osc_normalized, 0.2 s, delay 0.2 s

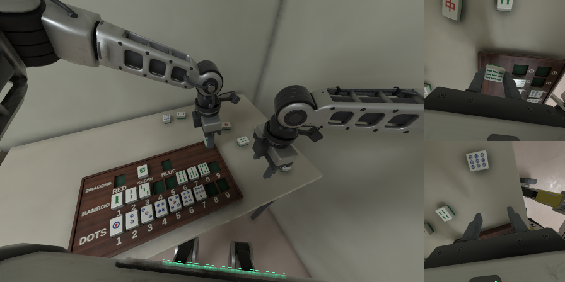R 345 -125 74, 0 0 -100, -95 -32 0, 56. L 428 43 79, 0 0 -100, -95 -32 0, 39. Base. Head 5 50. Camera 117 7 442, 64 5 -77, 9 -100 0

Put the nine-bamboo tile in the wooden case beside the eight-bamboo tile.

[0.093, -0.198, -0.038, -0.002, 0.001, -0.036, -0.01, -0.144, -0.049, -0.028, 0.000, 0.002, 0.071, 0.46, 0.000, 0.000, 0.000, 0.000, 0.000]
